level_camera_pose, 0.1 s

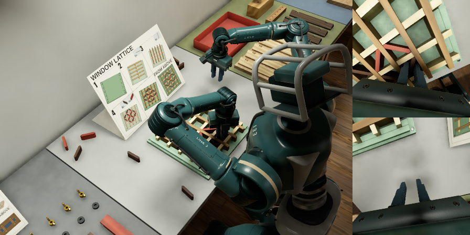R 165 1083 1231, 0 100 0, -75 0 67, 27. L 162 1122 927, 0 100 0, 99 0 13, 15. Base. Camera 1161, -1 74 67, 100 1 0
R541771558500600500425500567027 L541780482500600500599500513015 B500500500

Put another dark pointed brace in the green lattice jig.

L539775479501600500599499515015
